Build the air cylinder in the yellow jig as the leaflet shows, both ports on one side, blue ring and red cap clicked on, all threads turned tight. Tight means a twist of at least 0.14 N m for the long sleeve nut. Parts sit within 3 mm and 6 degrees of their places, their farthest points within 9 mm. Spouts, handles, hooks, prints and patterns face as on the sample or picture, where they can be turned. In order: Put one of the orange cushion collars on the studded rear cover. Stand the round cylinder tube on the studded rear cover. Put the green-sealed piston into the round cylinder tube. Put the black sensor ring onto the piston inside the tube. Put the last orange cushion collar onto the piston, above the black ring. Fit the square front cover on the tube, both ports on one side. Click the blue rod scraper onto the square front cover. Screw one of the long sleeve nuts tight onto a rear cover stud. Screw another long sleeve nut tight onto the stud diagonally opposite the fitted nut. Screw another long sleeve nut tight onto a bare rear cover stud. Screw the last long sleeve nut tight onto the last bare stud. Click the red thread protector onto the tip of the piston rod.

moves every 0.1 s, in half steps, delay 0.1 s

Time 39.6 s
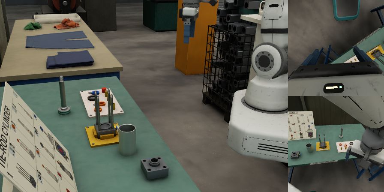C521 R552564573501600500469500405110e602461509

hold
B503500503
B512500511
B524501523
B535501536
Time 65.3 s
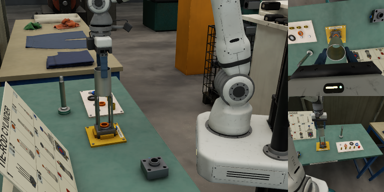C521 R470578502499600501530501405055e558489503

R500542500
R500548500
R500550500
R500550502
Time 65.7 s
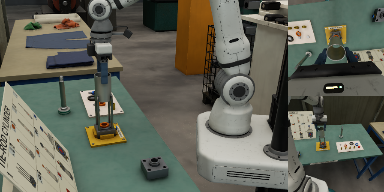C521 R470585502499600501531501405055e556489503

R500548502
R500548502
R500550502
R500550502
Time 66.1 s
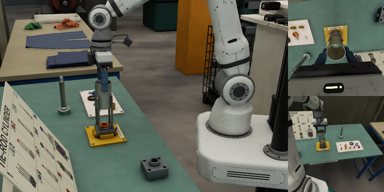C521 R470591502499600501531501405055e553490503

R500550502
R502550502
R500550502
R500548502
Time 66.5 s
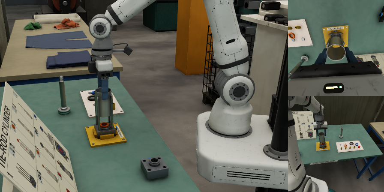C521 R470598502499600501531501405055e550491503

R500548502
R502548502
R502546502
R502542504
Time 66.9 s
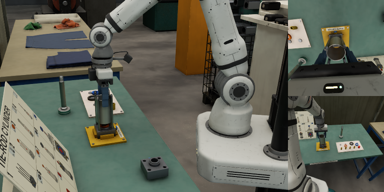C521 R470605502499600501531501405055e547492503

R500540504502502498500
R500538504
R500536502
R502534504
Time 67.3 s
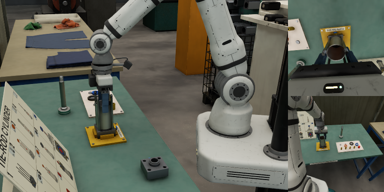C521 R470610502500600501530501405056e544494503

R502528504
hold
R502510504
R502500502
R502498502
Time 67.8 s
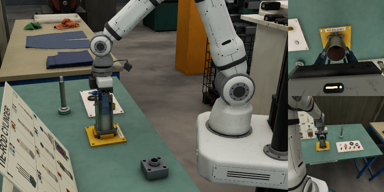C521 R470611502500600501530501405055e544494503

hold
R500496502
hold
hold
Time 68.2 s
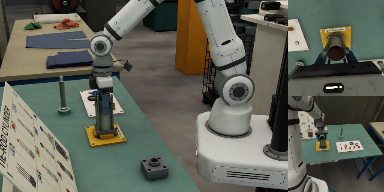C521 R470610502500600501530501405055e544494503

R500500502
R500504502
hold
hold
R500500500500500500500
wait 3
